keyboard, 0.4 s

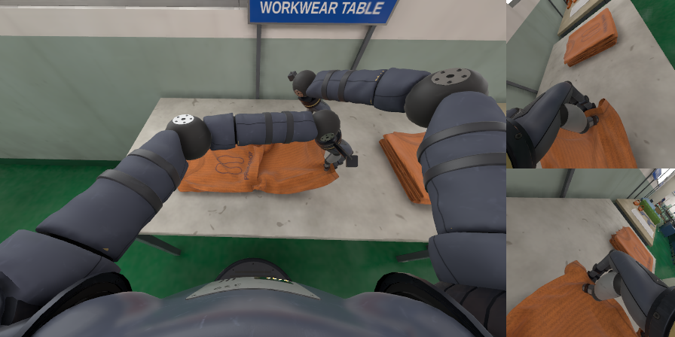R 244 470 552, -3 100 -1, 94 3 35, 3, tips 15 34 125, 21 52 126, 4 53 127, -13 48 122, -28 49 109. L 264 471 335, -3 100 -1, -94 -4 -35, 0, tips 15 -34 124, 22 -49 125, 3 -49 126, -13 -47 122, -28 -90 109. Base. Head 0 55. Camera 603, 0 82 57, 100 0 0

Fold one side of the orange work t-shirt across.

R> r37 x3 L> r36 w1
